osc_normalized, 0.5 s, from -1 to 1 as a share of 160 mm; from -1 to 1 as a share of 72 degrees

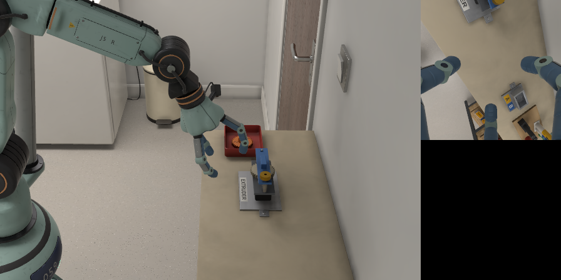R 451 109 214, 38 8 -92, 71 -66 24, 81, tips 0 -49 147, 42 24 147, -42 24 147. Base. Camera 657 -823 890, -20 81 -55, 97 24 0

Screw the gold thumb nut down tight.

done
